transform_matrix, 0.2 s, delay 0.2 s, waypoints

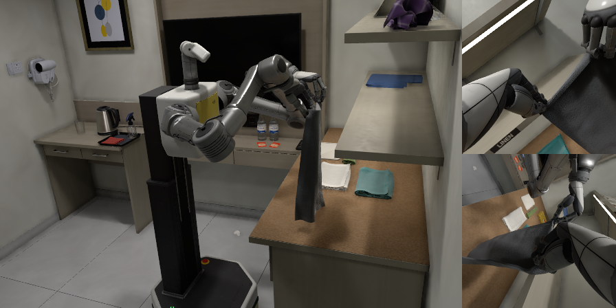R 578 -110 463, 55 -1 -83, -6 100 -5, 0, tips 19 51 131, 26 57 135, 5 59 135, -11 55 132. L 581 93 464, 45 -10 -89, -87 19 -46, 0, tips 18 -45 135, 26 -57 136, 6 -59 135, -11 -51 131. Base. Camera 884 -1544 887, -37 86 -36, 93 37 -7
right matrix: -0.831 -0.063 0.553 0.578 -0.081 0.997 -0.008 -0.110 -0.551 -0.052 -0.833 0.463; gripper: 0.000; thumb: 0.019 0.051 0.131; index: 0.026 0.057 0.135; middle: 0.005 0.059 0.135; ring: -0.011 0.055 0.132
left matrix: -0.214 -0.866 0.451 0.581 -0.977 0.191 -0.097 0.093 -0.002 -0.462 -0.887 0.464; gripper: 0.000; thumb: 0.018 -0.045 0.135; index: 0.026 -0.057 0.136; middle: 0.006 -0.059 0.135; ring: -0.011 -0.051 0.131
base: 0.000 0.000 0.000

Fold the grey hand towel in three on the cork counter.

right matrix: -0.831 -0.059 0.553 0.579 -0.077 0.997 -0.009 -0.110 -0.551 -0.050 -0.833 0.463; gripper: 0.001; thumb: 0.021 0.072 0.120; index: 0.022 0.042 0.128; middle: 0.006 0.050 0.131; ring: -0.011 0.050 0.130
left matrix: -0.215 -0.866 0.451 0.581 -0.977 0.190 -0.099 0.094 0.000 -0.462 -0.887 0.465; thumb: 0.022 -0.079 0.118; index: 0.020 -0.034 0.126; middle: 0.006 -0.050 0.130; ring: -0.011 -0.052 0.131
